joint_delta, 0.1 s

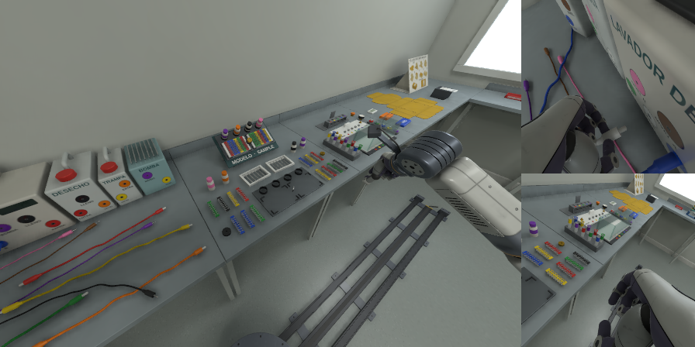R joints 39 62 -26 123 43 -96 84, 529 -341 195, 19 22 -96, 74 -67 0, 13, tips 18 27 107, 18 67 107, 6 44 74, -10 40 66, -22 39 60. L joints -11 58 42 66 29 -86 88, 294 824 33, 33 -7 -94, 56 -79 26, 0, tips 18 -37 105, 18 -60 107, 7 -45 63, -10 -43 56, -22 -42 51. Torso joints 714. Base. Head 0 43. Camera 133 0 581, 73 0 -68, 0 -100 0

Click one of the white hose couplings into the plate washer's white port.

R499501501500501501500500t500500500i500500500m500500500r500501500l500500500 L578535419422510530488500t503474480i507529476m500500500r500501500l500500500
